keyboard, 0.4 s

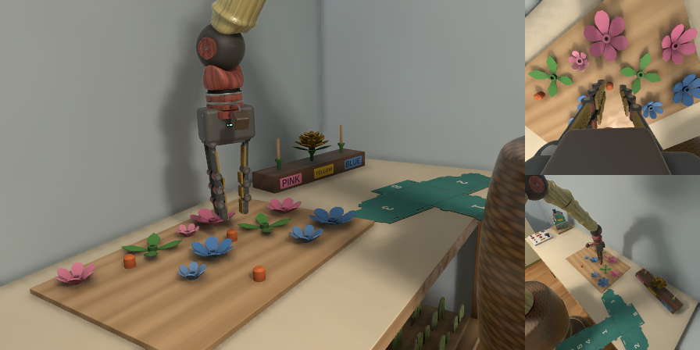R -68 275 838, 1 100 1, 91 -1 41, 30. Base. Camera 350, -1 26 97, 100 5 0

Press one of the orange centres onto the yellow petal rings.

> a3 f2 s8
